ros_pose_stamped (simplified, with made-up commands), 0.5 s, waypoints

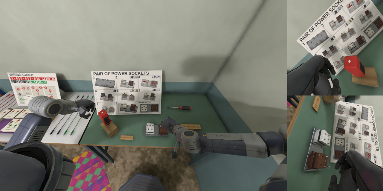R 451 -107 106, 55 -28 -79, 46 89 0, 8, tips 17 31 107, 18 64 109, 6 43 74, -10 40 66, -21 39 59. L 385 370 222, 0 0 -100, -100 0 0, 4, tips 17 -33 107, 18 -61 108, 6 -43 74, -10 -40 66, -21 -39 60. Base. Camera 117 11 693, 70 12 -70, 17 -99 0
right_pose: {position: {x: 0.4515, y: -0.1069, z: 0.1063}, orientation: {x: 0.222, y: 0.919, z: -0.078, w: 0.316}}
right_gripper: {position: 0.0078}
right_thumb: {thumb_x: 0.0175, thumb_y: 0.0307, thumb_z: 0.1073}
right_index: {index_x: 0.0178, index_y: 0.0637, index_z: 0.1095}
right_middle: {middle_x: 0.0065, middle_y: 0.0433, middle_z: 0.0744}
right_ring: {ring_x: -0.0101, ring_y: 0.0405, ring_z: 0.0658}
right_little: {little_x: -0.0213, little_y: 0.0393, little_z: 0.0594}
left_pose: {position: {x: 0.3851, y: 0.3704, z: 0.2220}, orientation: {x: -0.707, y: 0.707, z: -0.001, w: 0.001}}
left_gripper: {position: 0.0039}
left_thumb: {thumb_x: 0.0172, thumb_y: -0.0332, thumb_z: 0.1068}
left_index: {index_x: 0.0180, index_y: -0.0609, index_z: 0.1077}
left_middle: {middle_x: 0.0063, middle_y: -0.0434, middle_z: 0.0739}
left_ring: {ring_x: -0.0096, ring_y: -0.0401, ring_z: 0.0659}
left_little: {little_x: -0.0214, little_y: -0.0387, little_z: 0.0597}
base: {forward: 0.0000, left: 0.0000, turn_left: 0.000}

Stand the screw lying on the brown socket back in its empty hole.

right_pose: {position: {x: 0.4517, y: -0.1065, z: 0.1061}, orientation: {x: 0.221, y: 0.919, z: -0.078, w: 0.317}}
right_gripper: {position: 0.0694}
right_thumb: {thumb_x: 0.0151, thumb_y: -0.0110, thumb_z: 0.1236}
right_index: {index_x: 0.0154, index_y: 0.1061, index_z: 0.1236}
right_middle: {middle_x: 0.0057, middle_y: 0.0433, middle_z: 0.0741}
right_ring: {ring_x: -0.0101, ring_y: 0.0405, ring_z: 0.0657}
right_little: {little_x: -0.0211, little_y: 0.0394, little_z: 0.0594}
left_pose: {position: {x: 0.3853, y: 0.3707, z: 0.2218}, orientation: {x: -0.707, y: 0.707, z: 0.000, w: 0.001}}
left_gripper: {position: 0.0042}
left_thumb: {thumb_x: 0.0171, thumb_y: -0.0332, thumb_z: 0.1068}
left_index: {index_x: 0.0178, index_y: -0.0614, index_z: 0.1075}
left_middle: {middle_x: 0.0062, middle_y: -0.0440, middle_z: 0.0738}
left_ring: {ring_x: -0.0096, ring_y: -0.0400, ring_z: 0.0658}
left_little: {little_x: -0.0210, little_y: -0.0388, little_z: 0.0591}
